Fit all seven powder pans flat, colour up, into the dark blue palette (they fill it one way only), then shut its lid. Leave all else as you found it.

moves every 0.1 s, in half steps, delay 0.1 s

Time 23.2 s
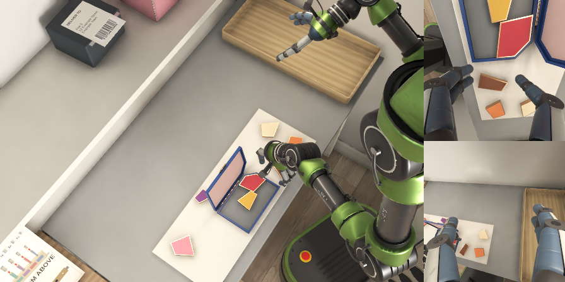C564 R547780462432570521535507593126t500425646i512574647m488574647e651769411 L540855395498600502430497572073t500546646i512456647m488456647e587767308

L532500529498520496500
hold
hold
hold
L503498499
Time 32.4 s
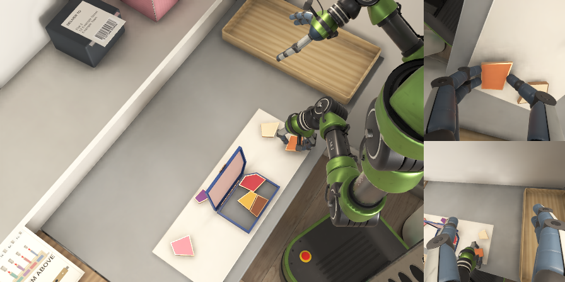C564 R547780462432570520535507593126t500425646i512574647m488574647e651769410 L558860419500600500402500521042t500530645i512470646m488471646e575771336

L437442410500526500500
L427458390502532501500
L423482376501536503500
L425504373501536503500
L431522378501534503500
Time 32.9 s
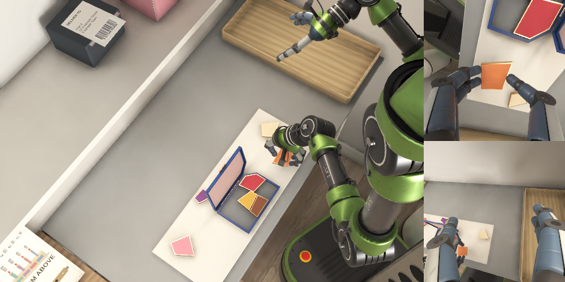C564 R547780462432570520535507594126t500425646i512574647m488574647e651769410 L546851400501600500408500540042t500529645i512470646m488470646e578769315

L437532392501530503500
L450534413501522503500
L461530437501516503500
L476520462
hold
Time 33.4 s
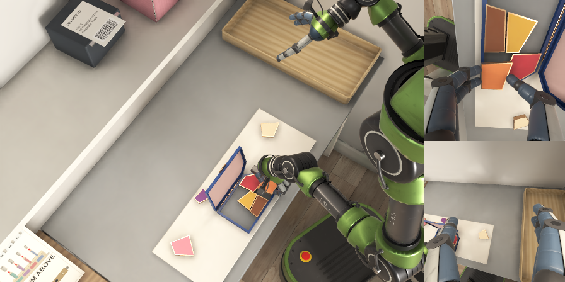C564 R547780462432570520535507593126t500425646i512574647m488574647e651769411 L535857382500600501417500555042t500529645i512470646m488470646e592765306

L495502492
hold
hold
hold
L500504500500502500500
L500510500498504499500
